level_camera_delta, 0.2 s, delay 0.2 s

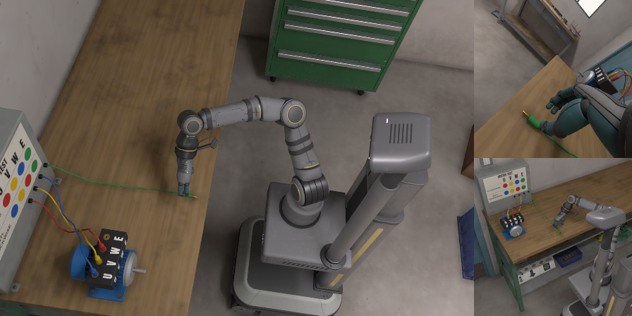R -49 1228 676, 2 100 0, -20 1 -98, 23, tips 13 22 104, 20 57 105, 6 57 105. Base. Camera 1285, 7 84 54, 100 -9 0

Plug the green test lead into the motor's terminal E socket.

R500530499500502502499t500500500i500500500m500500500 B500500500
